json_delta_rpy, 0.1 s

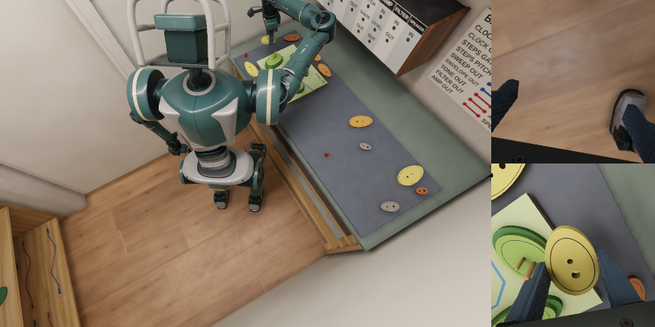R 542 -190 912, 1 0 -100, 97 26 1, 49. L 153 363 340, 0 1 -100, 0 -100 -1, 110. Base. Camera -465 -237 1773, 37 11 -92, 9 -99 -8

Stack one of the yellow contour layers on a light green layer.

{"right": {"position": {"x": -15.5, "y": -6.6, "z": -1.7}, "rotation": {"roll": 0.1, "pitch": 0.0, "yaw": 8.9}, "grip": 0.34}}
